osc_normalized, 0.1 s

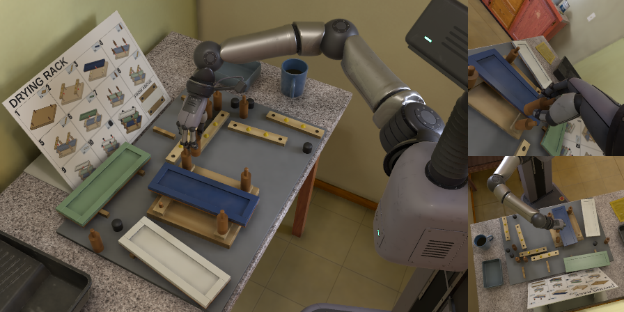R 525 -228 172, 0 1 -100, 34 94 1, 17, tips 12 23 104, 21 52 105, 5 53 104, -8 36 47. Base. Camera 345 574 1055, 7 -65 -75, -99 -12 1

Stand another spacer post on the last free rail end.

[0.063, 0.099, -0.041, -0.004, -0.013, 0.008, 0.94, 0.006, 0.006, 0.000, 0.000, 0.000, 0.000, 0.000, 0.000, 0.000, 0.000, 0.000, 0.000, 0.000, 0.000, 0.000]
